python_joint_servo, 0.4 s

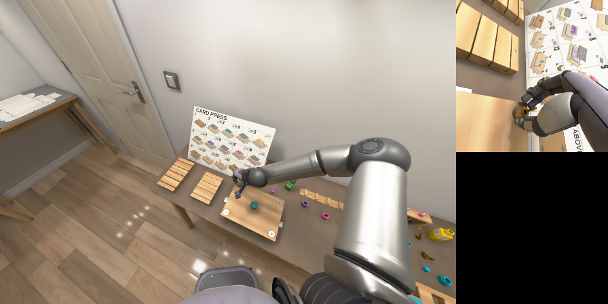R joints 110 39 35 115 32 30 -90, 475 -86 871, -1 0 -100, 91 42 -1, 18, tips 11 24 104, 20 54 105, 5 54 105, -8 34 55. Torso joints 823. Base. Head -5 49. Camera 128 -10 1493, 66 -6 -75, -9 -100 0
arm.servo_j([1.924, 0.680, 0.615, 2.003, 0.561, 0.520, -1.569])
arm.gripper.move(0.018)
arm.move_thumb(0.011, 0.024, 0.104)
arm.move_index(0.020, 0.054, 0.105)
arm.move_middle(0.005, 0.054, 0.105)
arm.move_ring(-0.008, 0.034, 0.055)
torso.move(0.823)
base.move(0.000, 0.000, 0.000)
head.move(-0.088, 0.850)

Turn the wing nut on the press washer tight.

arm.servo_j([1.705, 0.481, 0.919, 1.908, 0.926, 1.380, -0.809])
arm.gripper.move(0.015)
arm.move_thumb(0.015, 0.027, 0.104)
arm.move_middle(0.005, 0.053, 0.105)
